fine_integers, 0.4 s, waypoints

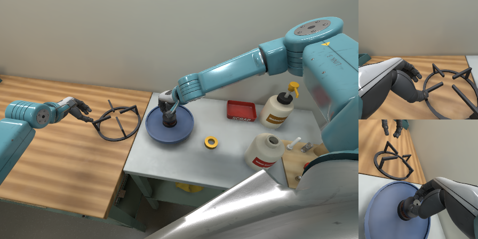R 504 -197 100, 0 0 -100, 98 21 0, 18, tips 22 32 123, 24 62 124, 6 69 126. L 634 88 113, 2 -42 -91, -100 -4 0, 37, tips 15 -21 124, 21 -72 125, 4 -73 125. Base. Head -28 52. Camera 106 -35 608, 54 -29 -79, -47 -88 0
50391,-19681,9950,-19781,-24377,21,1820,2166,3249,12329,2360,6218,12387,616,6921,12614,63361,8753,11297,20257,-19396,4517,3652,1501,-2098,12424,2104,-7234,12549,429,-7267,12510,0,0,0,-4872,9081

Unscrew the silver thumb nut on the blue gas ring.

50505,-20005,9875,-19790,-24377,30,3926,1368,1974,12337,2368,7384,12492,616,7225,12503,63392,8716,11312,20258,-19397,4513,3623,1518,-2025,12422,2074,-7226,12542,432,-7275,12507,4,9,2,-4869,9081
